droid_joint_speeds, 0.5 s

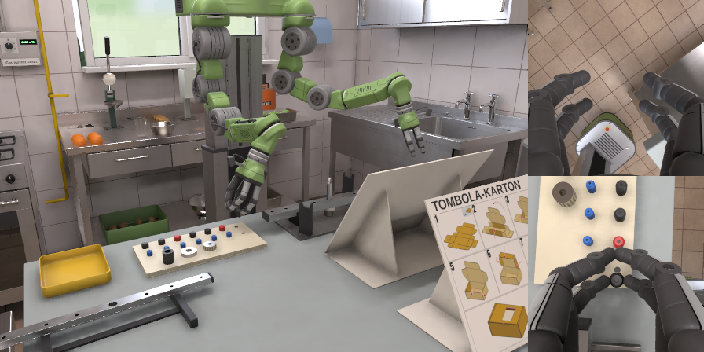R joints 5 -15 57 59 108 122 -49, 479 -355 75, -2 -50 -87, -100 5 -1, 0, tips 18 -7 146, 18 6 146, -18 16 146, -18 -15 146. L joints 24 -19 77 50 138 109 -105, 517 422 140, 24 24 -94, 71 -71 0, 57, tips 18 37 146, 18 -36 147, -18 -36 147, -18 37 147. Torso joints 847. Base. Camera 1503 -952 554, -79 54 -31, 57 82 -1

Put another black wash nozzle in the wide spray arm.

[-0.45, -0.12, 0.36, 0.01, -0.23, 0.32, -0.40, 1.00, 0.000, 0.000, 0.000, 0.000, 0.000, 0.000, 0.000, 0.000, 0.000, 0.000, 0.000, 0.000, 0.00, 0.00, 0.00, 0.00, 0.00, 0.00, 0.00, 0.54, 0.000, 0.000, 0.000, 0.000, 0.000, 0.000, 0.000, 0.000, 0.000, 0.000, 0.000, 0.000, 0.000, 0.000, 0.000, 0.000]
